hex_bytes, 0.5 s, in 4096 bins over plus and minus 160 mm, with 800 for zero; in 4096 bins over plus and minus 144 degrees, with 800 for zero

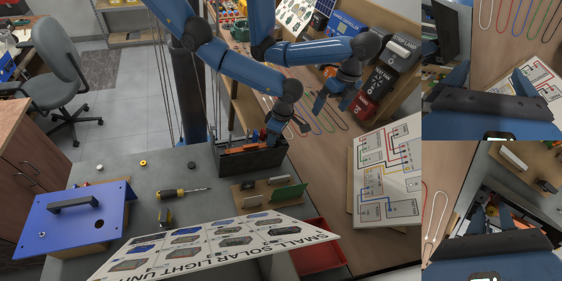R 227 595 501, 0 100 0, -60 0 -80, 33. L 417 495 560, 0 100 0, 98 0 20, 94. Base. Camera 726, -1 76 64, 100 1 0

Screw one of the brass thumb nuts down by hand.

8028018178037FF800FFF800800800800800800000800800800
